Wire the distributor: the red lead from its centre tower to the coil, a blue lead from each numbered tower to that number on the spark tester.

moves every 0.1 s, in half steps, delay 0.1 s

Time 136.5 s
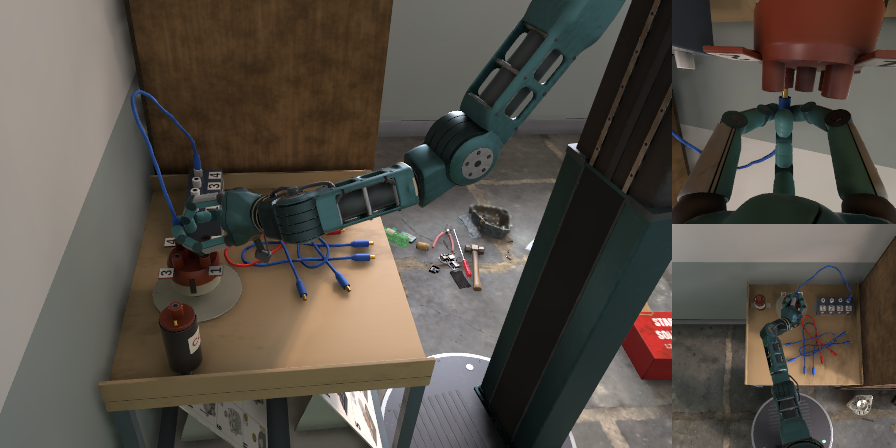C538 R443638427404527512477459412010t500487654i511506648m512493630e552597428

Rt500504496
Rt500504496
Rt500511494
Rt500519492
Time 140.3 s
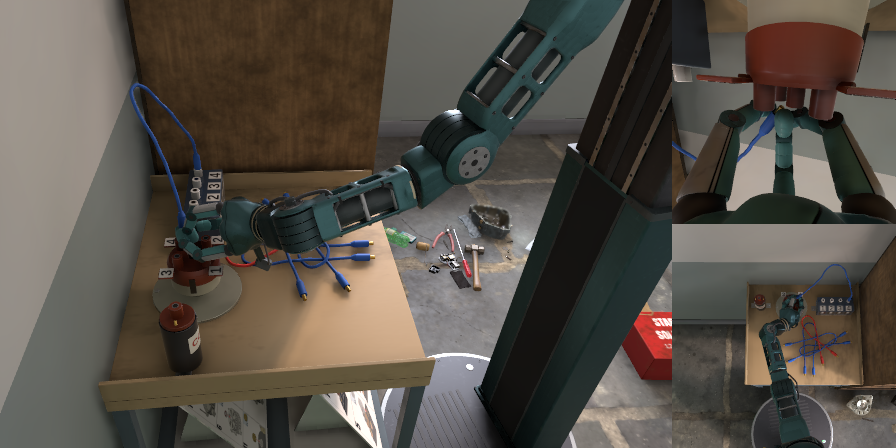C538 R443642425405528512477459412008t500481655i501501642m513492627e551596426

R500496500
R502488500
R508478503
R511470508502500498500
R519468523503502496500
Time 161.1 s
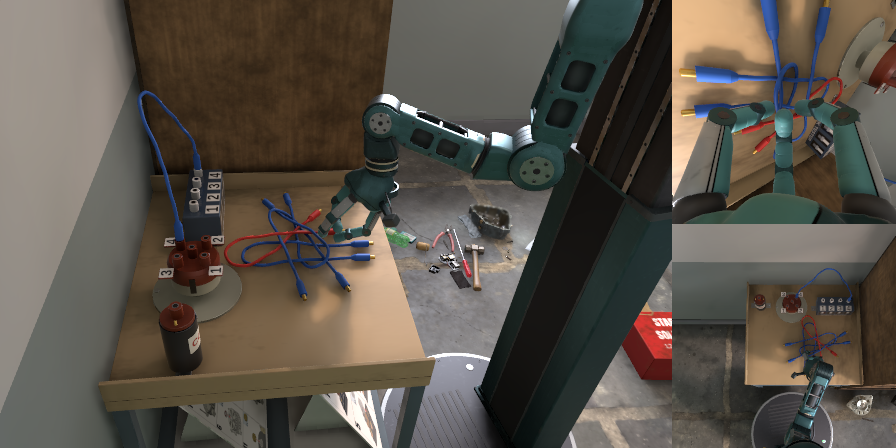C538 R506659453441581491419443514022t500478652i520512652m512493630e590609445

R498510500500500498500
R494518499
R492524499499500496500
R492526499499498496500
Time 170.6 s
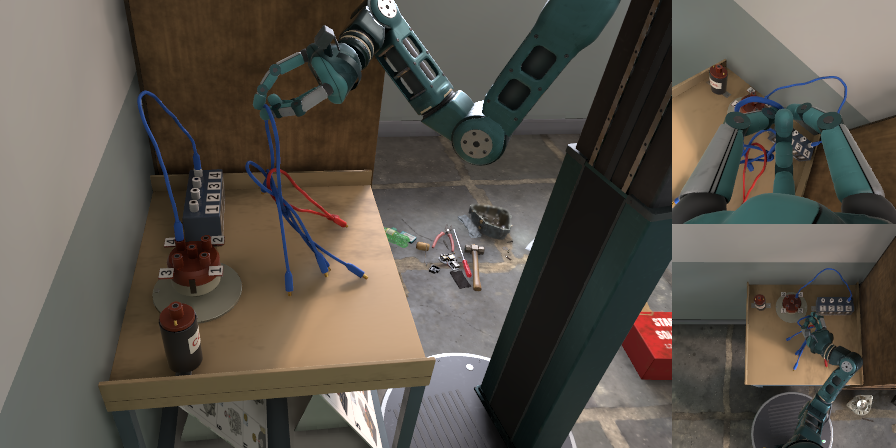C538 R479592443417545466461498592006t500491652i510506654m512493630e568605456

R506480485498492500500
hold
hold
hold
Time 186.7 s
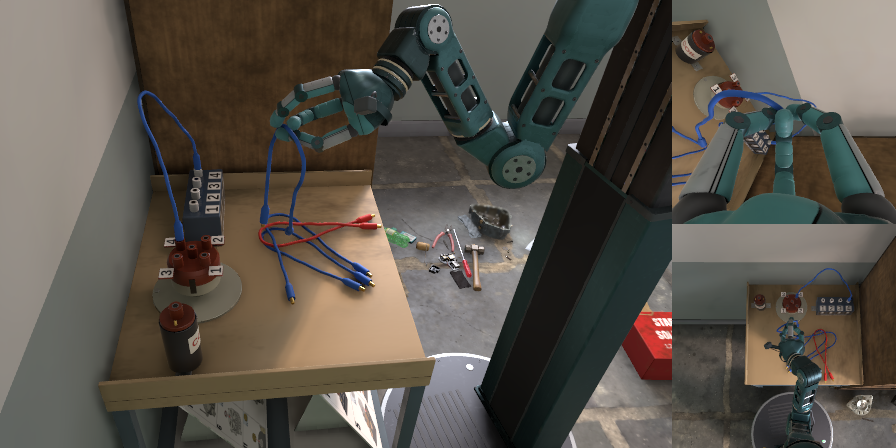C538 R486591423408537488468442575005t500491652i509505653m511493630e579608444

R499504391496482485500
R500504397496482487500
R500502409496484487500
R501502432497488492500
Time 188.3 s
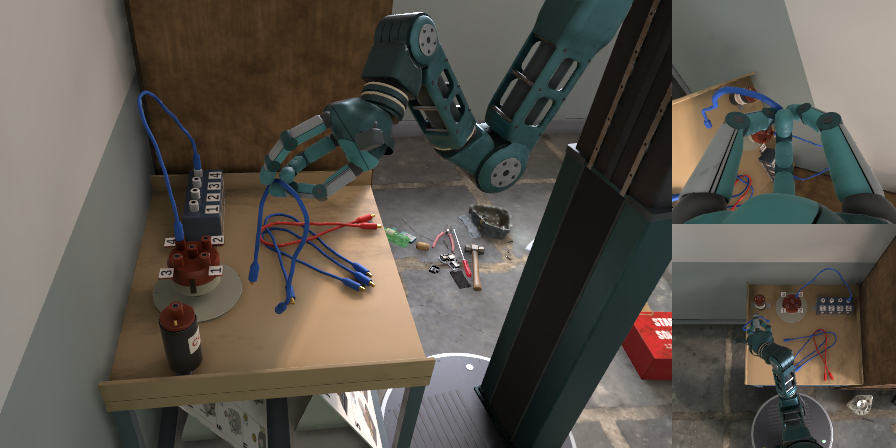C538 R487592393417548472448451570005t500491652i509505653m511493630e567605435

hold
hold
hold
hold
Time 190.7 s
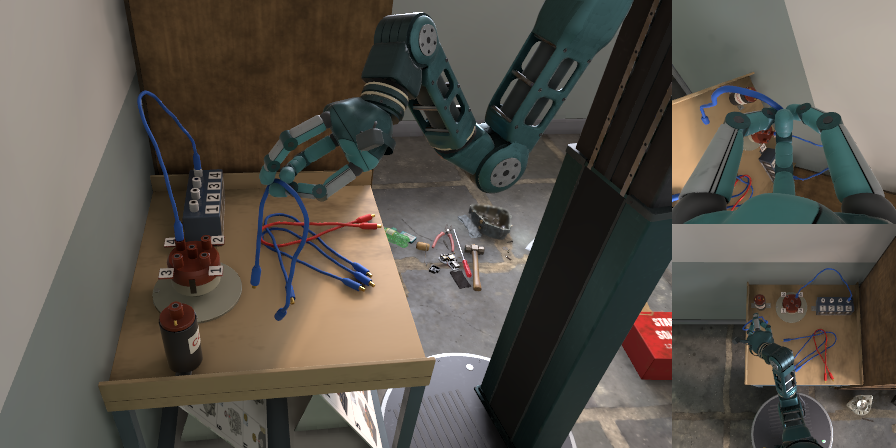C538 R487592393417548472448451570005t500491652i509505653m511493630e567605435

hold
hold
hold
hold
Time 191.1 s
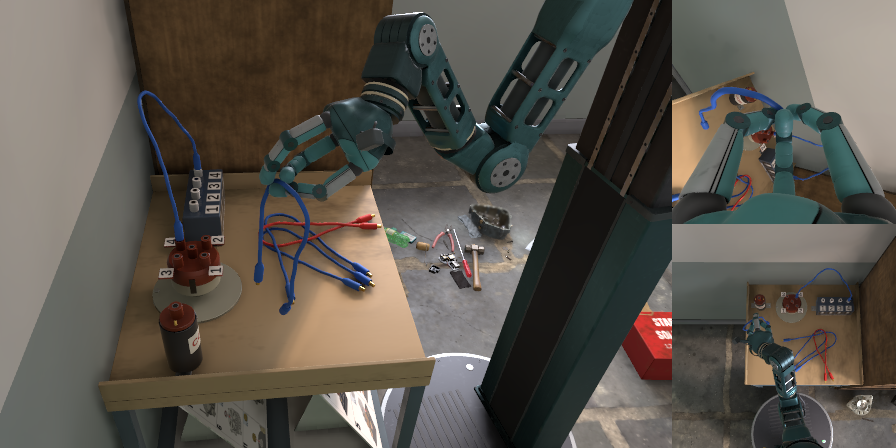C538 R487592393417548472448451570005t500491652i509505653m511493630e567605435

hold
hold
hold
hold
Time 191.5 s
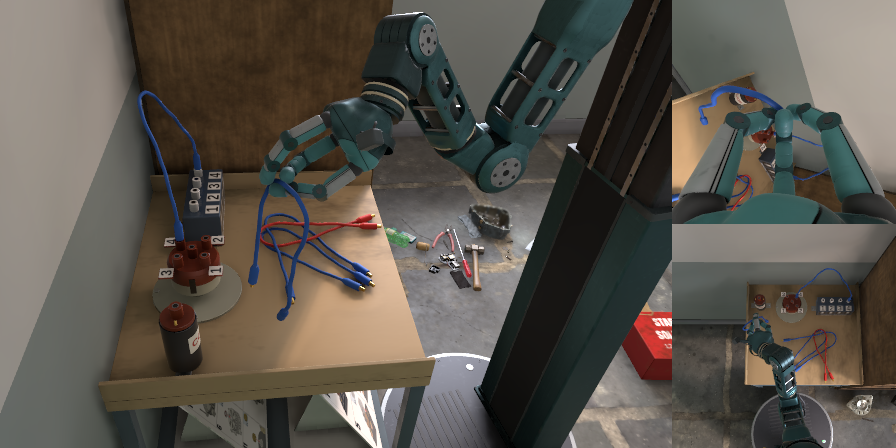C538 R487592393417548472448451570005t500491652i509505653m511493630e567605435

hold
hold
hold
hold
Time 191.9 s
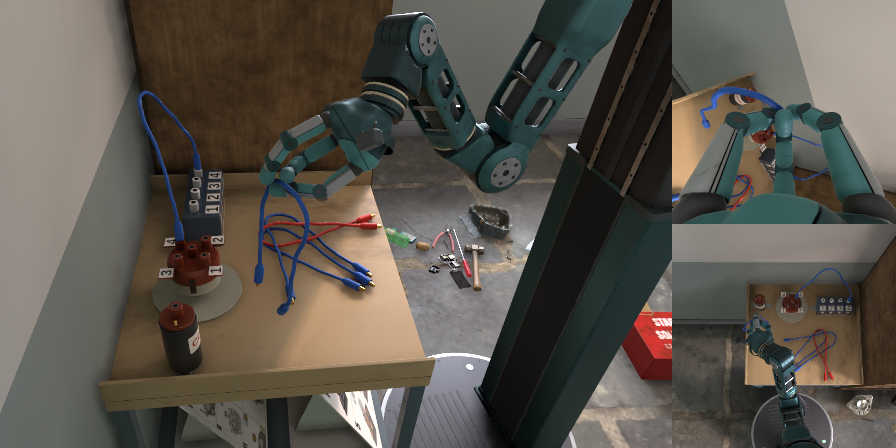C538 R487592393417548472448451570005t500491652i509505653m511493630e567605435

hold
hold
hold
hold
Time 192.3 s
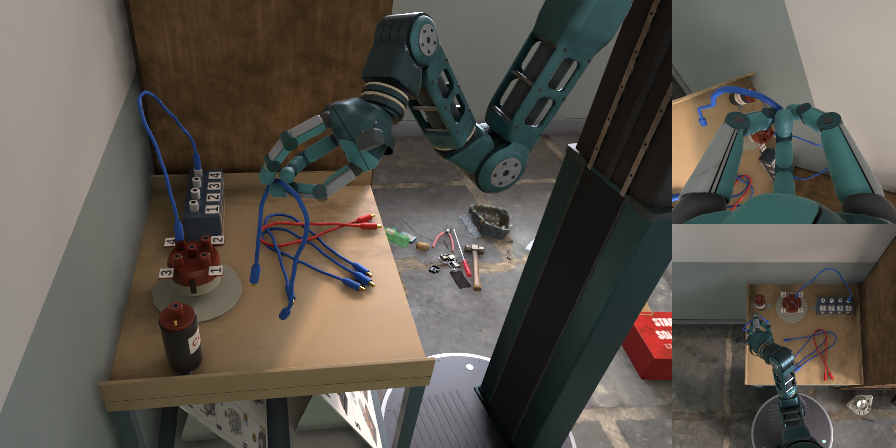C538 R487592393417548472448451570005t500491652i509505653m511493630e567605435

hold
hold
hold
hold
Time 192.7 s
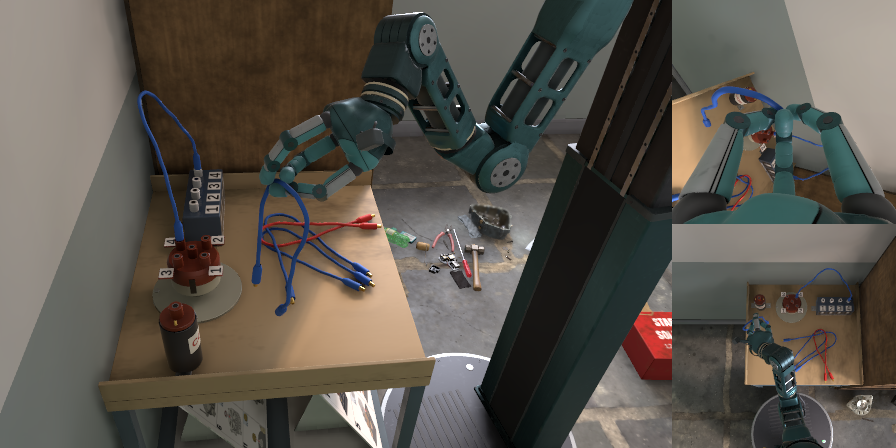C538 R487592393417548472448451570005t500491652i509505653m511493630e567605435

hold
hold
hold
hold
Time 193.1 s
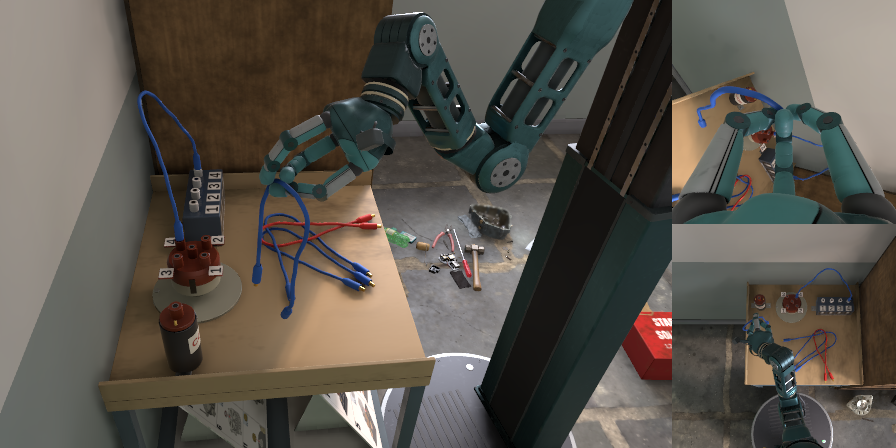C538 R487592393417548472448451570005t500491652i509505653m511493630e567605435

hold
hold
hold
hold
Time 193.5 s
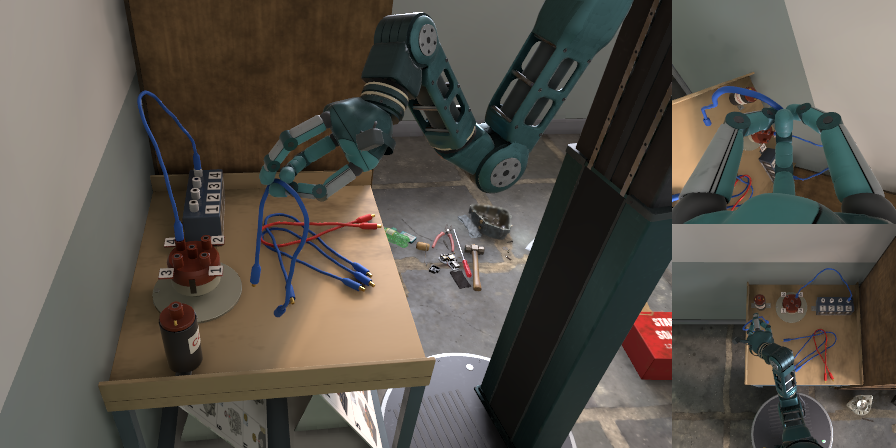C538 R487592393417548472448451570005t500491652i509505653m511493630e567605435

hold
R495506495500498500500
R489514490498494500500
R478528481494488499500
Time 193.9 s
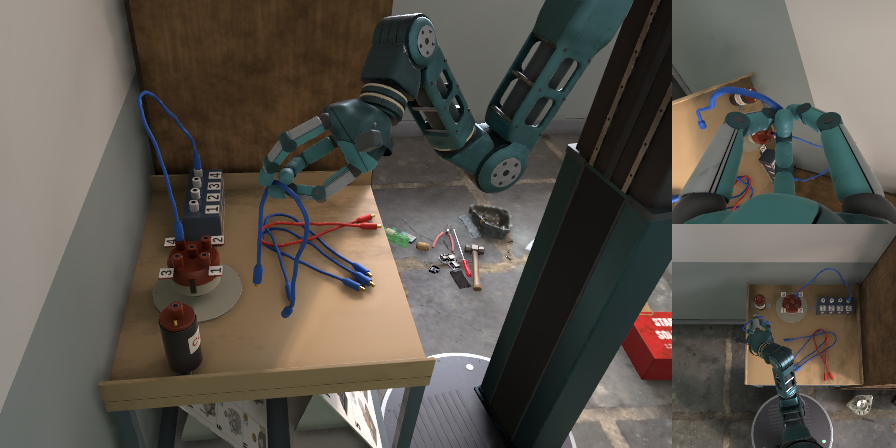C538 R486593392417548471448451570005t500491652i509505653m511493630e567605435

R469540474490484499500
R466552471490482497500
R471556476491482495500
R491560491493484495500
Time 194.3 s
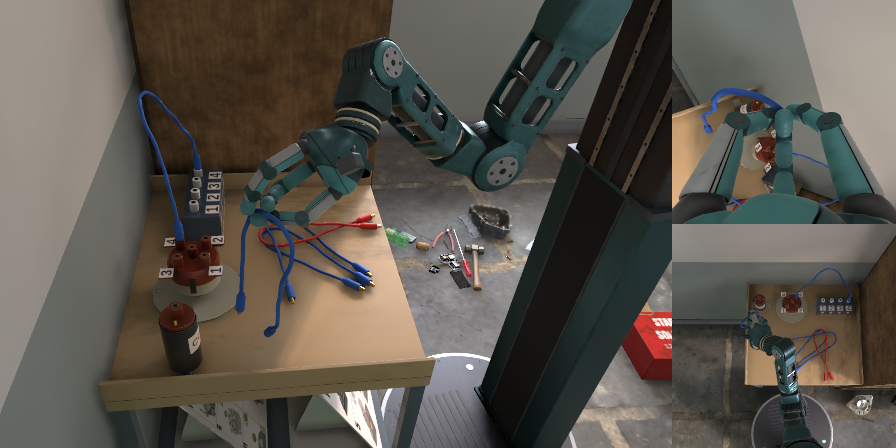C538 R480602386422547459439456566005t500491652i509505653m511493630e567605436

R515562510497488494500
R541566528501492490500
R553566538504494488500
R561566543506494489500
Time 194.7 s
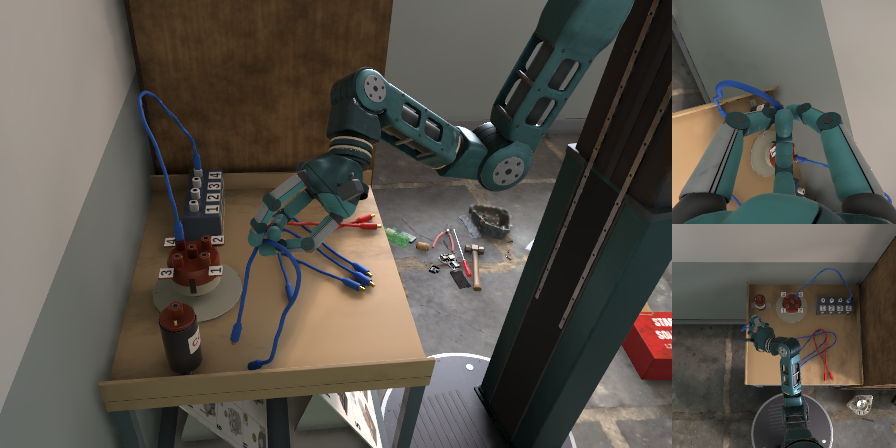C538 R484615389428551453432461562005t500491652i509505653m511493630e571606439

R561568545506496489500
R559568544506496489500
R557568540506496489500
R554568534504498488500
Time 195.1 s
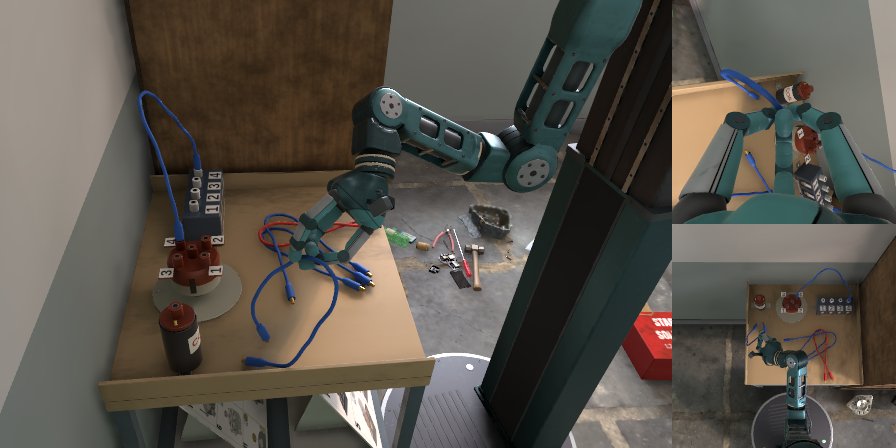C538 R497629398434558452427465558005t500491652i509505653m512493630e583609443

R553568527502502486500
R550566521502504486500
R548564519502504488500
R546566516502504488500
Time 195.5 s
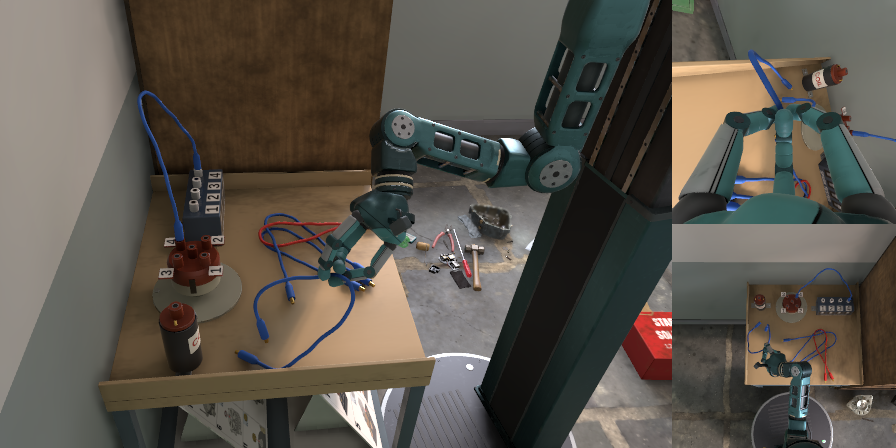C538 R508643403439564453424470558005t500491652i509505653m512493630e594610444

R546564516502506488500
R546564516502506488500
R548564517502504488500
R544560516499504490500
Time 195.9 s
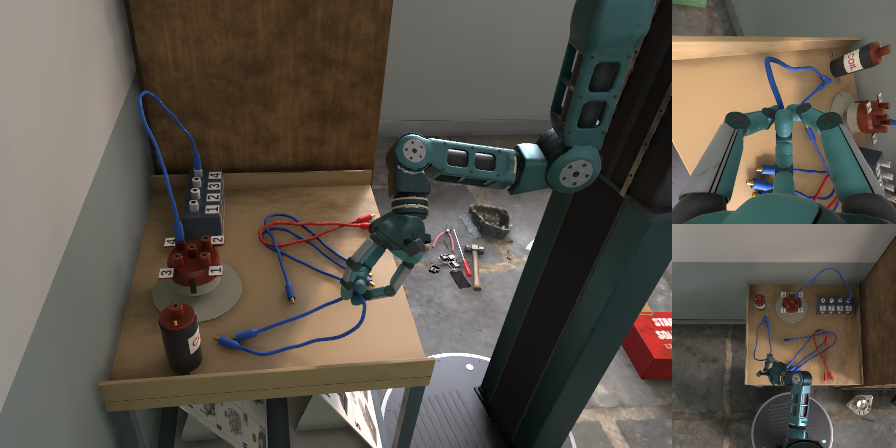C538 R517656407443569456424476561005t500491652i509505653m512493630e602609444

R541552514499504490500
R529538510
R519526507501502494500
R508512503
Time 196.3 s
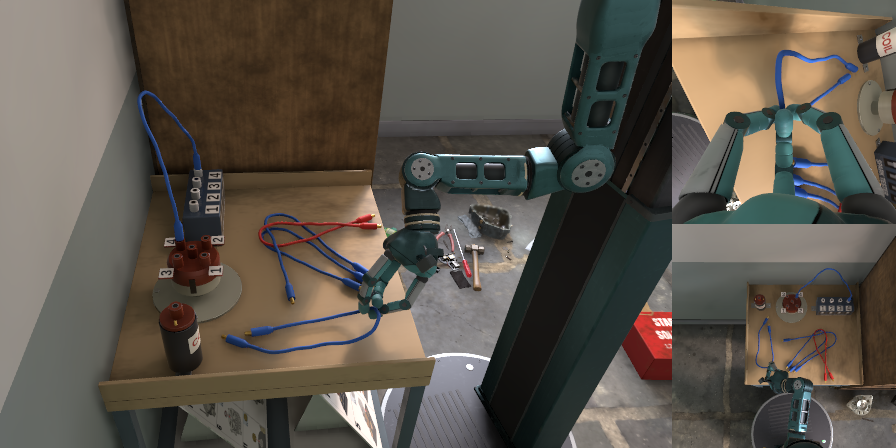C538 R525666409446572457424480562005t500491652i509505653m512493630e607608444

hold
hold
Rt500491500i510506499
Rt500485500
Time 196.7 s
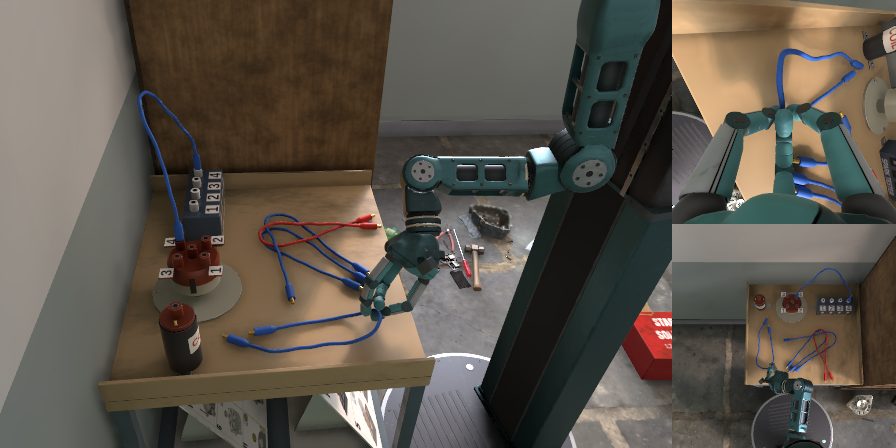C538 R525667409446573457425481563006t500491652i510506653m512493630e608608444

Rt500487500i510506499
hold
hold
hold
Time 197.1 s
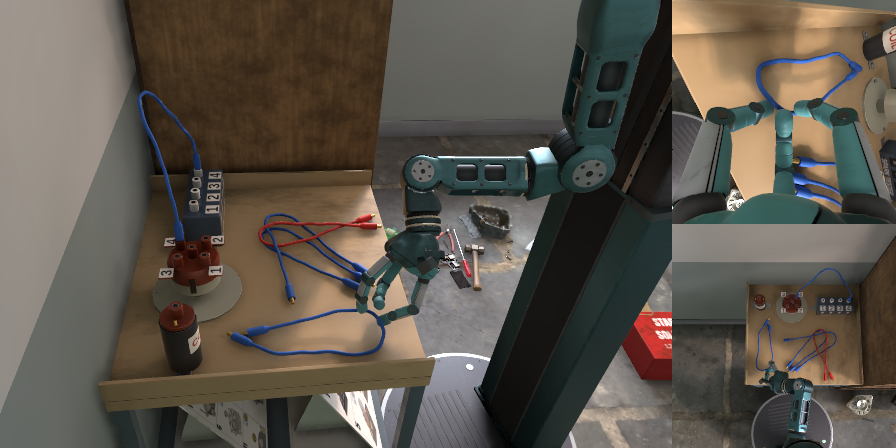C538 R525667409446573457424481563023t500477652i520511652m512493630e608608444

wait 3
R504500503500498500500
R509498505500496498500
R517496508499494494500
R519490511499494492500
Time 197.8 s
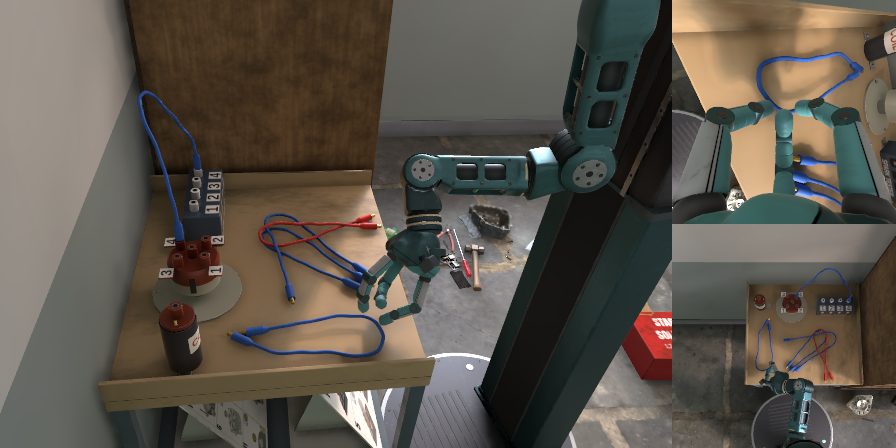C538 R527666410448573456423482561024t500477652i521512652m512493630e608608444

R518480515501496490500
R514470514504500488500
R501462510506508487500
R483458504508516485500
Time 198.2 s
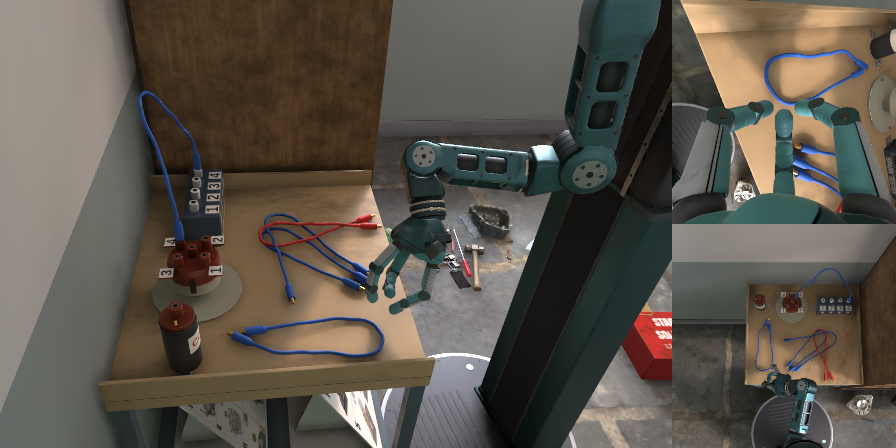C538 R530662413454577456421487560024t500477652i521512652m512493630e608608443

R464460499510528485500
R450466493510536485500
R441474490508544483500
R433480485506548483500
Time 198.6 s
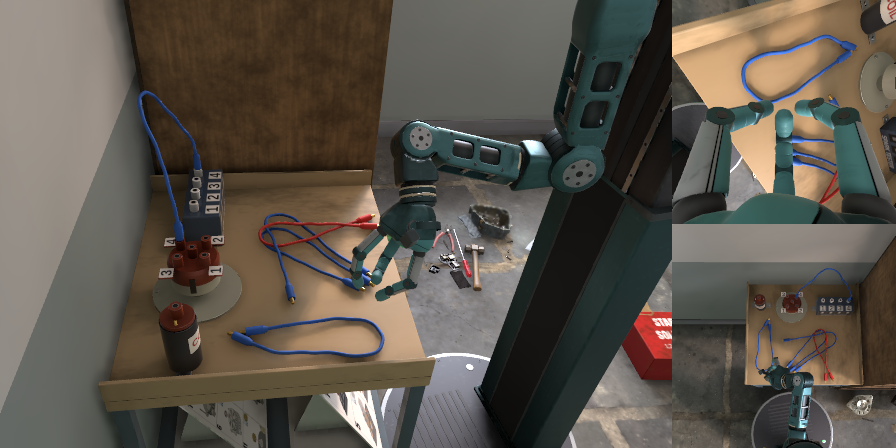C538 R523655413455585471434490574024t500477652i521512652m512493630e603609444

R430488482502552482500
R430492482500552484500
R430498480496552483500
R430502478494550483500
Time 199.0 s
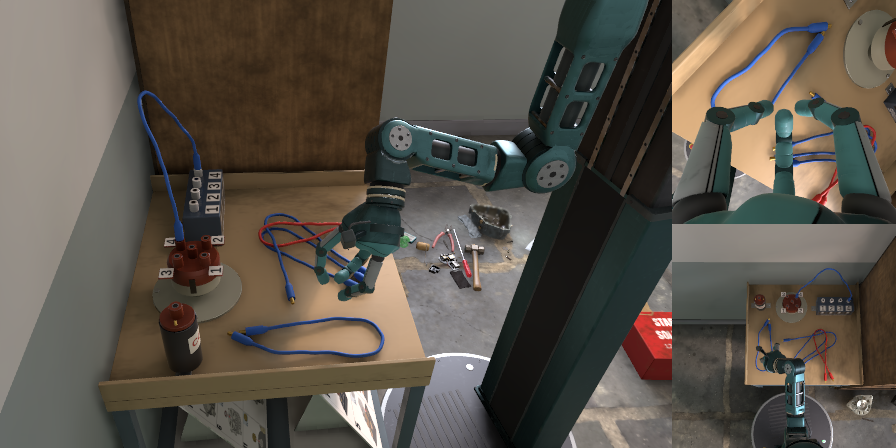C538 R508652410459591489464495593024t500477652i521512652m512493630e591609444

R428510478492550485500
R429514476490550486500
R431518476488550486500
R435520475485546488500
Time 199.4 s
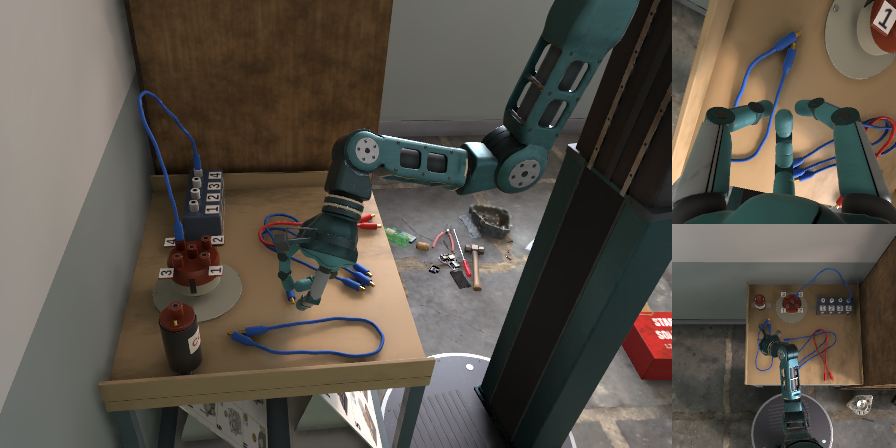C538 R494655405467594497498503600024t500477652i521512652m512493630e578608440

R442520480485538490500
R454518484487532492500
R469514490491522495500
R481508493492514497500
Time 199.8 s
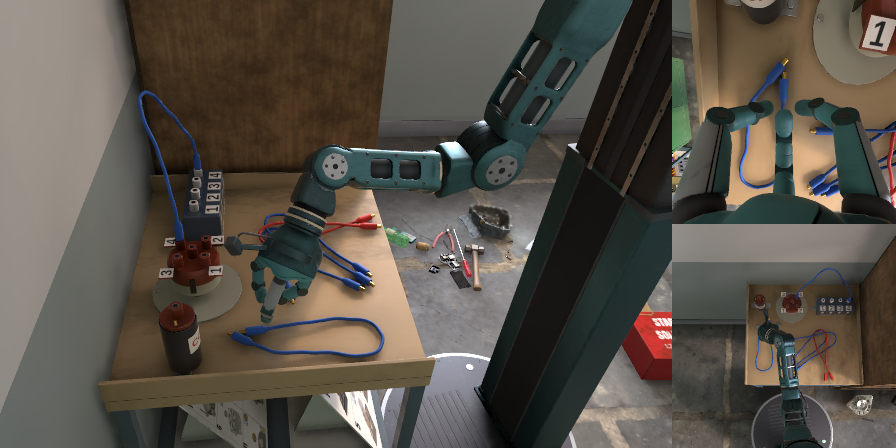C538 R483659401474596496525511596024t500477652i521512652m512493630e567605437

hold
R498500500
hold
hold
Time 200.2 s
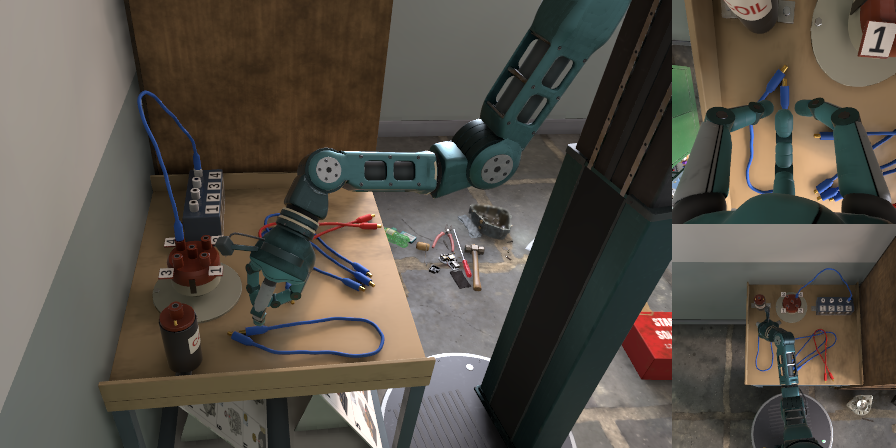C538 R481659400474596494529513595024t500477652i521512652m512493630e565604437

Rt500504500i497498500
hold
Rt500503500
hold
hold
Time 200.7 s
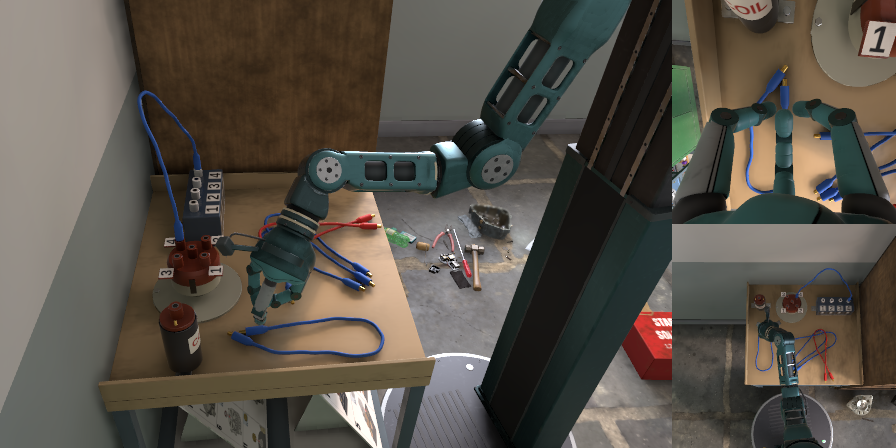C538 R481659400474596494529513595019t500480652i518510652m512493630e565604437

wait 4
R500508502499500508500
R499518504496500516500
R499532506495498525500
R499540508494498531500
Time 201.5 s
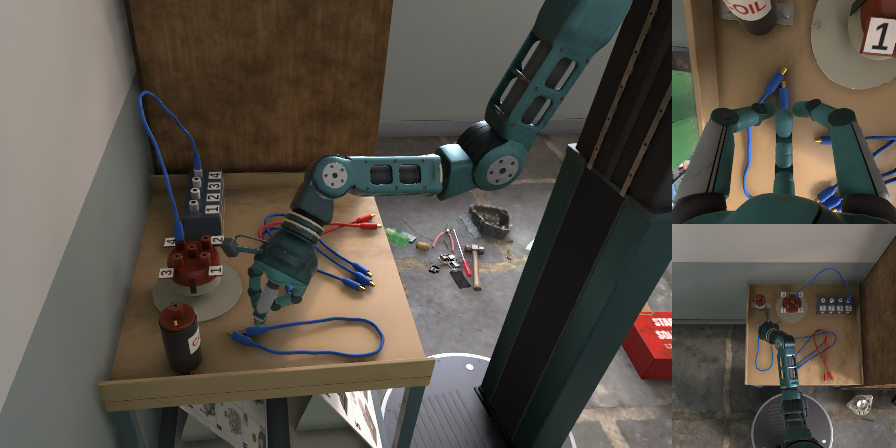C538 R481662401467594493528517595019t500480652i518510652m512493630e567605437

R499540506495500525500
R499534504496500514500
R498524498499500506500
R499516494
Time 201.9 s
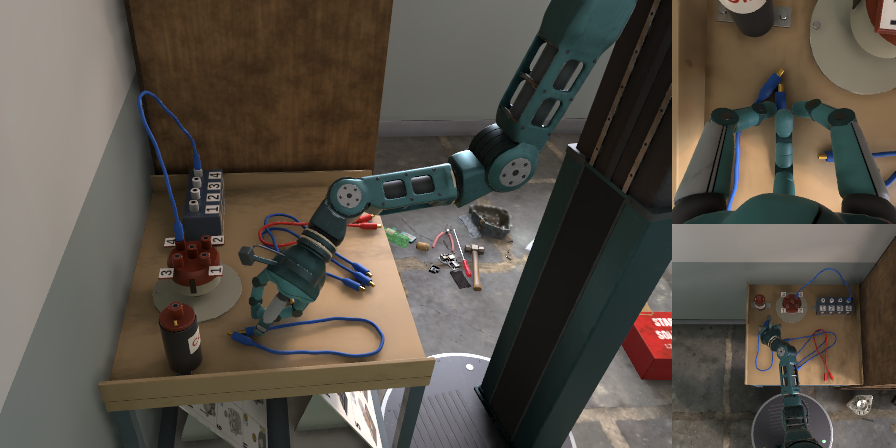C538 R480669402454588489524524594019t500480652i518510652m512493630e573607439

R500508488
R502504486
R503500492
R500500500
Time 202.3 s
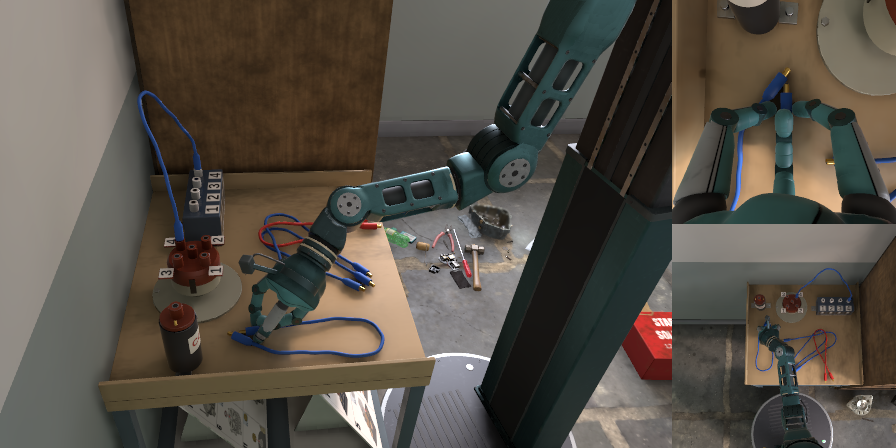C538 R480671399454588490524524594019t500480652i518510652m512493630e573607439

R499500506
R499500506
R499500504
R500500502
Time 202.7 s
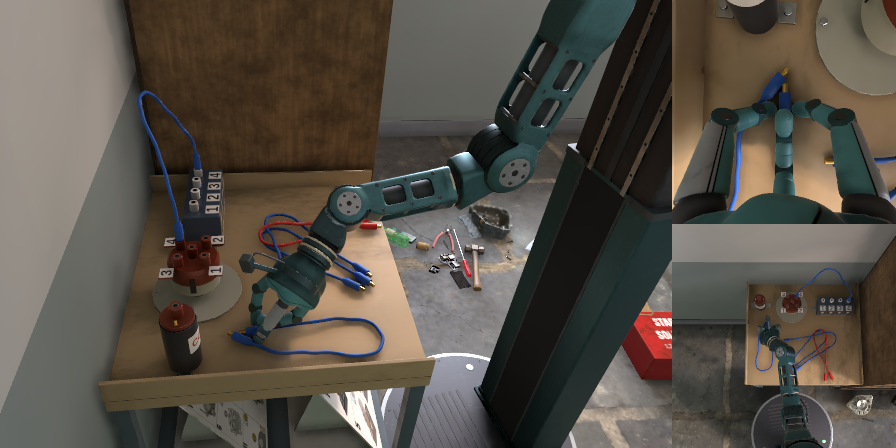C538 R480671400454588490524524594019t500480652i518510652m512493630e573607439

hold
hold
Rt500507500i484491494
Ri479488488
Rt500506500i480488487
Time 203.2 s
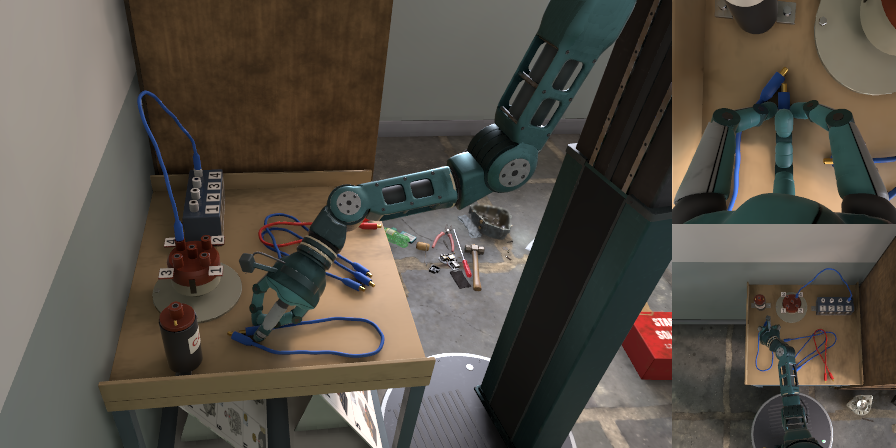C538 R480671401454588490524524594012t500483653i511507650m512493630e573607439

Rt500508499i480489485
Rt500515496i481489485
Rt500521492i481489484
Rt500528486
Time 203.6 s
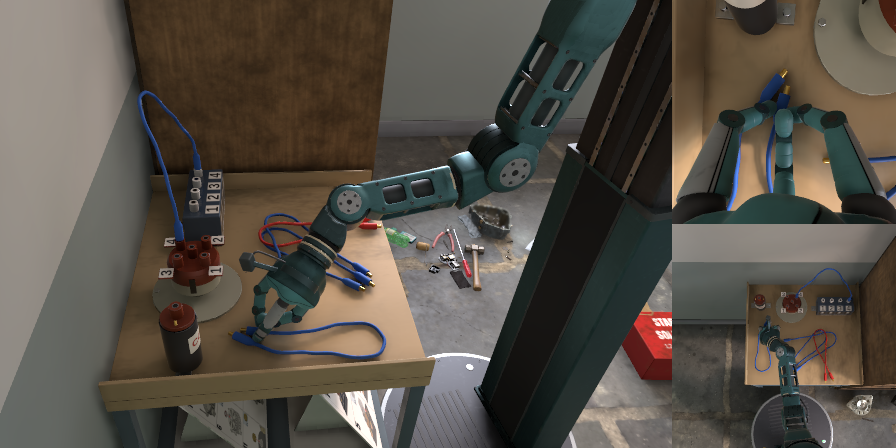C538 R480670401453588490524524594010t500482656i508504648m512493630e573607439

Rt500530483
Rt500530482
hold
hold
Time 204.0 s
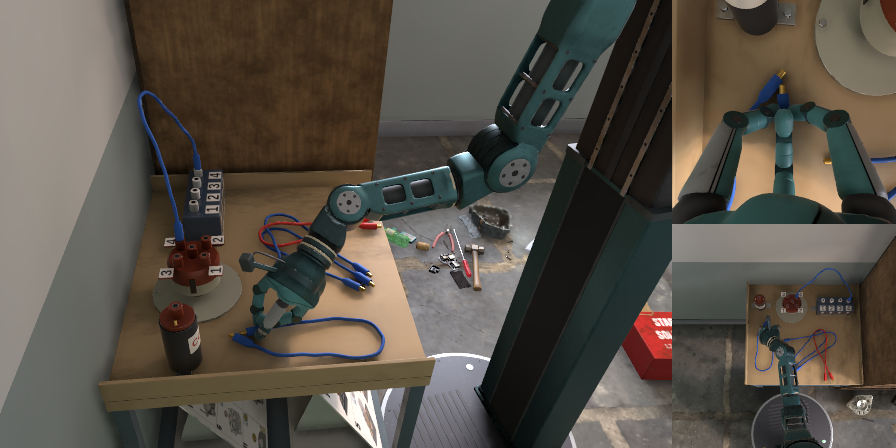C538 R480671400454588490524524594009t500488653i511507650m512493630e573607439

hold
R500496502
R502488502
R502474500502498502500
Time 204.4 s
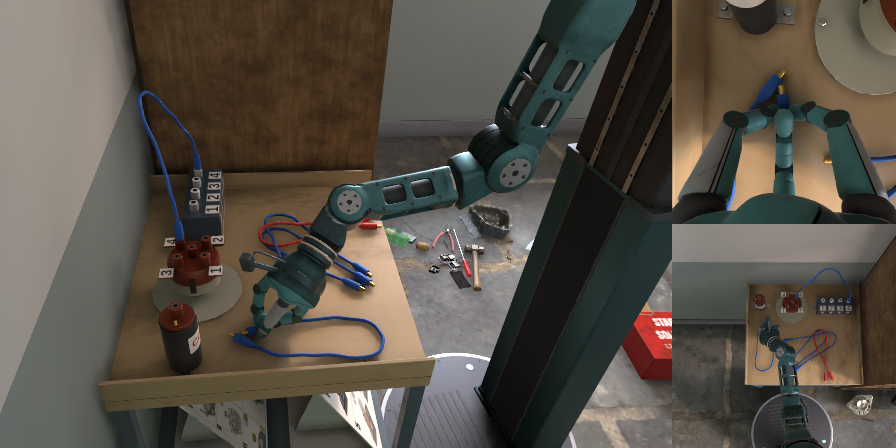C538 R480670401454588490524524594009t500489653i512507650m512493630e573607439

R504466501508494503500
R504462501515488508500
R506466499523480511500
R506472499530474514500
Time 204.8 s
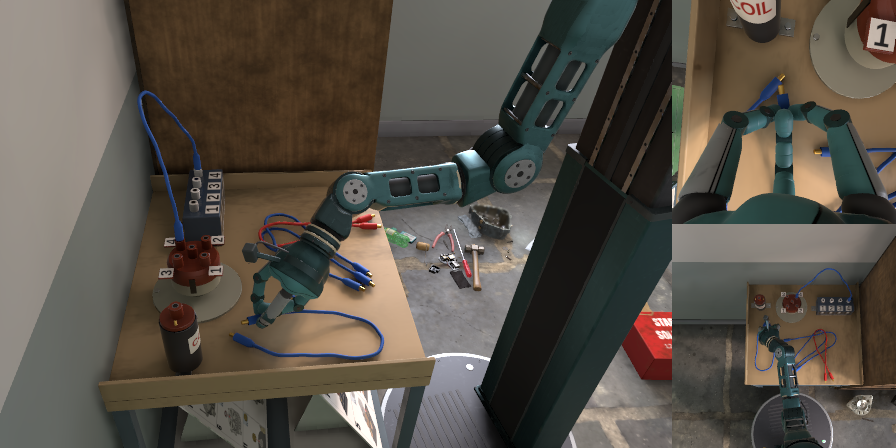C538 R481663401451587493518518597009t500489653i512507650m512493630e575607439

R506476499536470517500
R506480501538468517500
R508480501538468517500
R508480501538468517500
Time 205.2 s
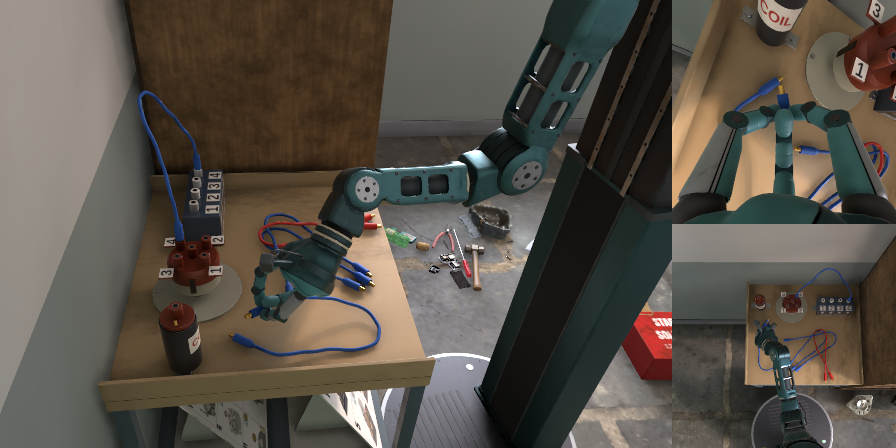C538 R482658401441581503496493600009t500489653i512507650m512493630e577608439

R508482501538468517500
R506482501538468517500
R506480501538468515500
R506480501540468516500
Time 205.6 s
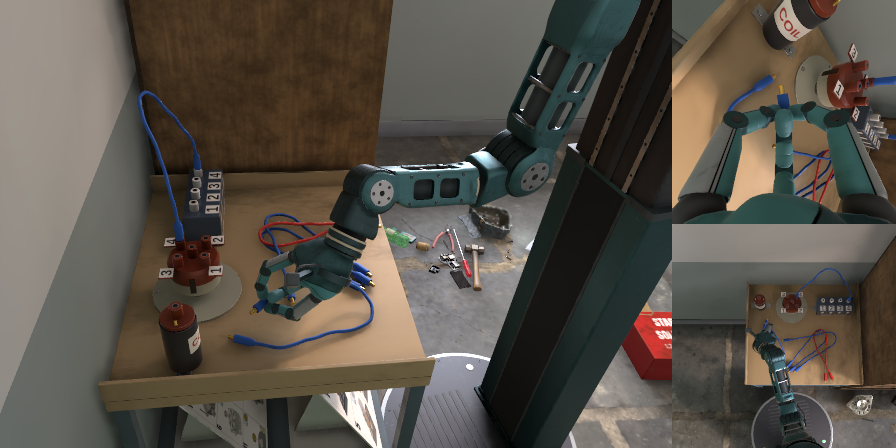C538 R483654402430571509476466591009t500489653i512507650m512493630e580608438

R508480503540468516500
R508480503540468516500
R508480503541468514500
R508480503541468514500
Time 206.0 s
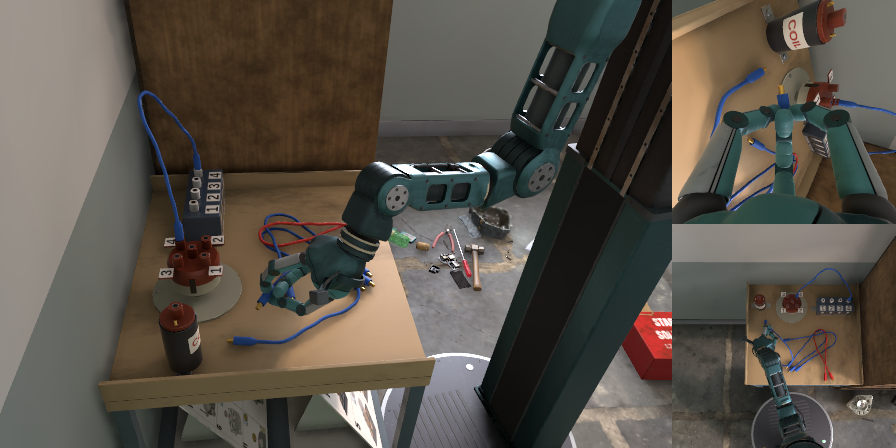C538 R484650402421560510463439570009t500489653i512507650m512493630e582609438

R506480501541468512500
R506480503541470512500
R508478503541470512500
R508478503543470510500
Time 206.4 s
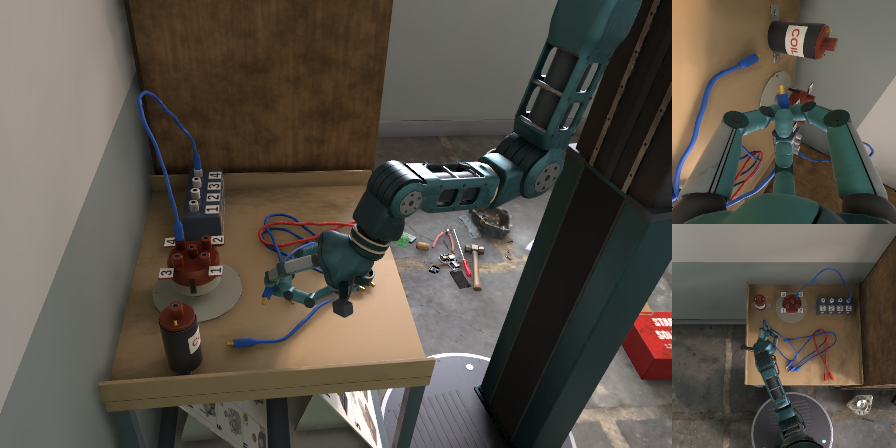C538 R486645403414550508456419540009t500489653i512507650m512493630e584609438

R508476503545470510500
R506476503543472510500
R508478503543472508500
R508476503546474506500
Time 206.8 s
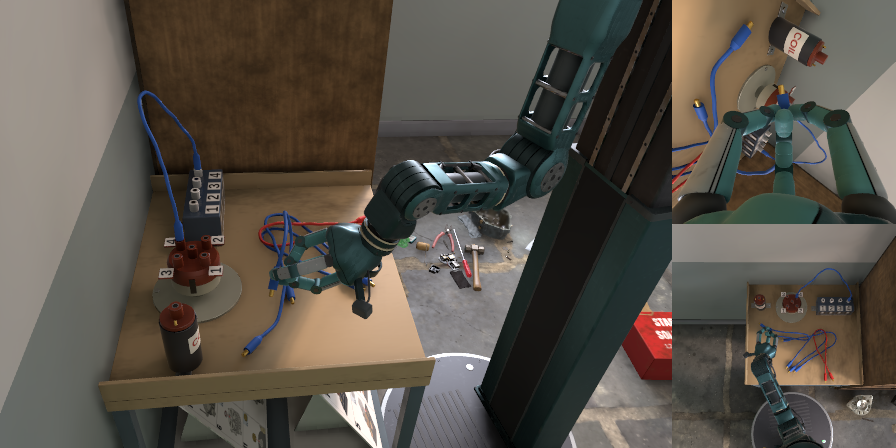C538 R487640403409542503458409504009t500489653i512507650m512493630e586609439

R508476503548474506500
R508474503548476506500
R508472503548478506500
R508472503548480504500
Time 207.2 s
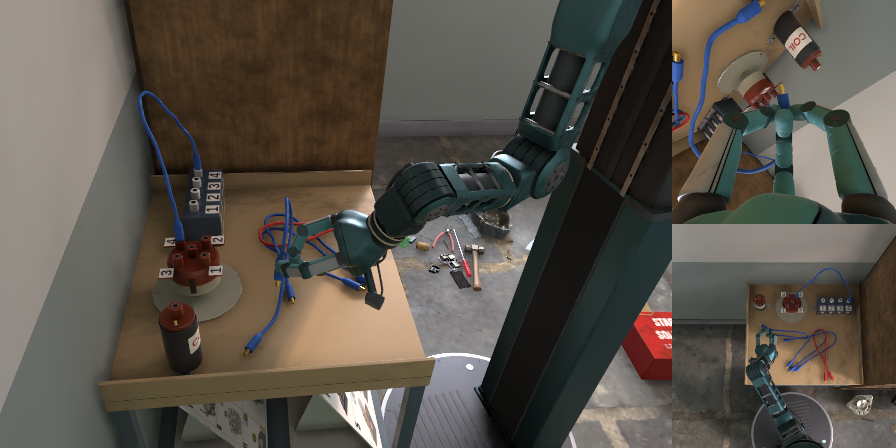C538 R489635404408538499464413467009t500489653i512507650m512493630e586609438

R508472503548480503500
R508470501550482501500
R508470503550484501500
R506472501546488502500
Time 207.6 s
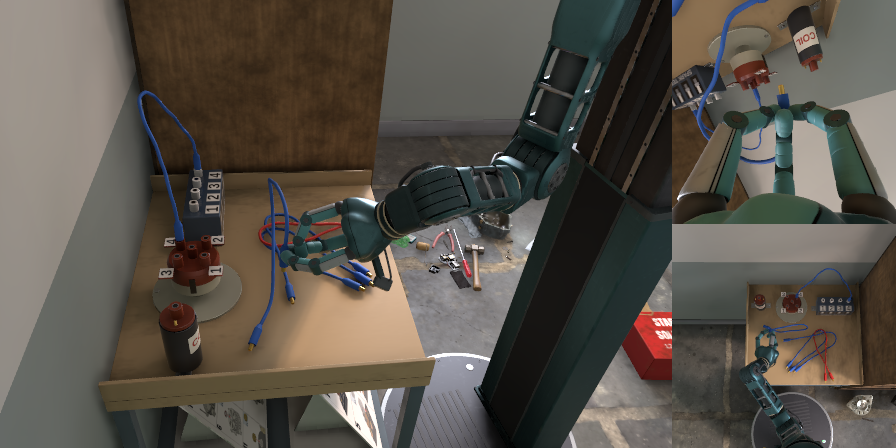C538 R490629404407537499472430434009t500489653i512507650m512493630e586609437

R506476501540492501500
R504482501528496500500
R504488503518498500500
hold
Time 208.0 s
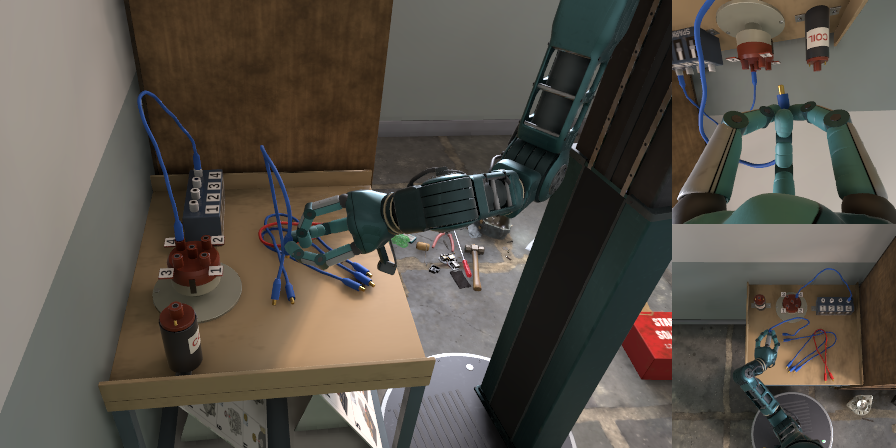C538 R491625405407537503477449417009t500489653i512507650m512493630e585609435

hold
R500500500500500500500
hold
hold
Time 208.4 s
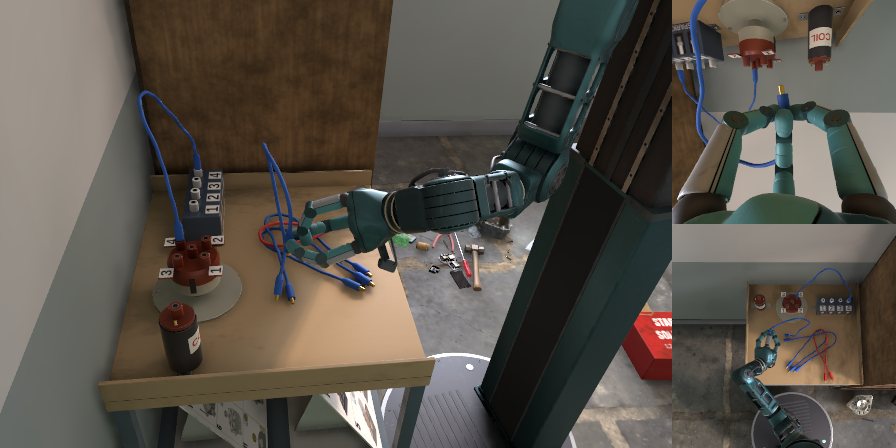C538 R491624405407536504477450416009t500489653i512507650m512493630e585609435

R488502502
R473504506
R448506513500502500500
R429510519500504500500
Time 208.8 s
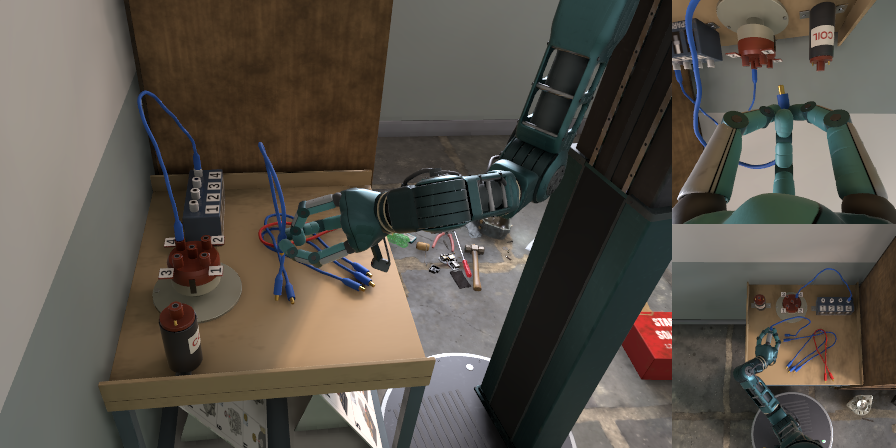C538 R488625406407536504477450416009t500489653i512507650m512493630e584608434

R410512522500506500500
R402514525498506500500
R396512526496508499500
R397512526496508497500
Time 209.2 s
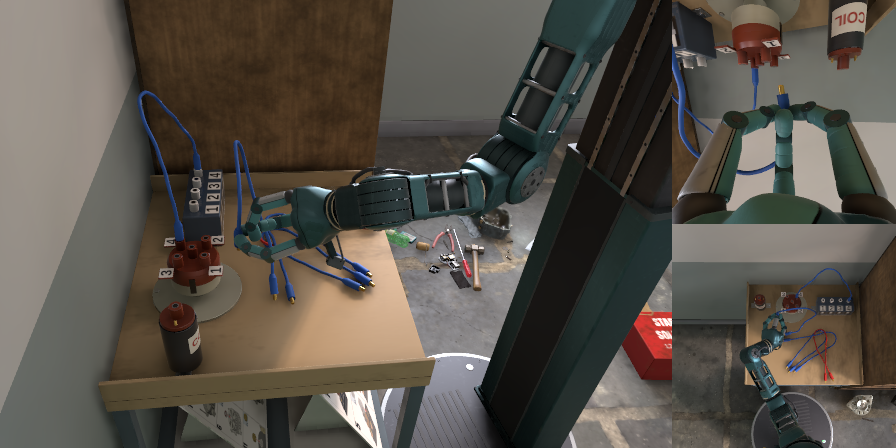C538 R469627410407536508474450418009t500489653i512507650m512493630e574606430

R404514523496506497500
R414518521498506500500
R437520516498504500500
R458520510
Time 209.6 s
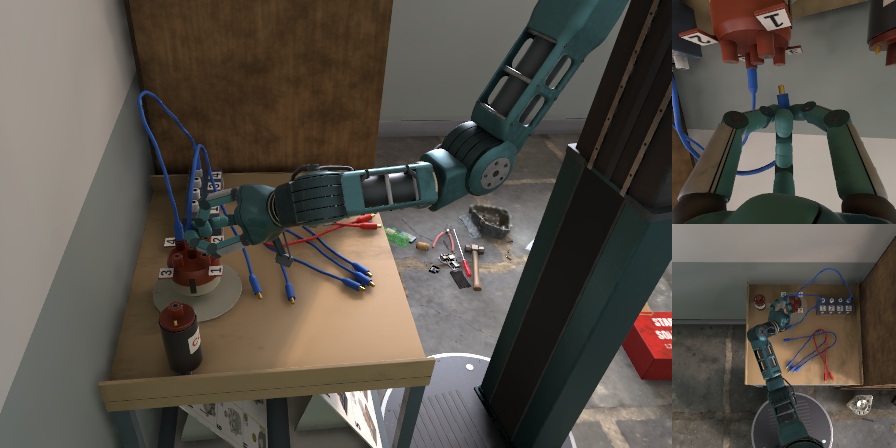C538 R450631415408537511469448420009t500489653i512507650m512493630e558600425

R477518505
R490512501
R498506500
hold
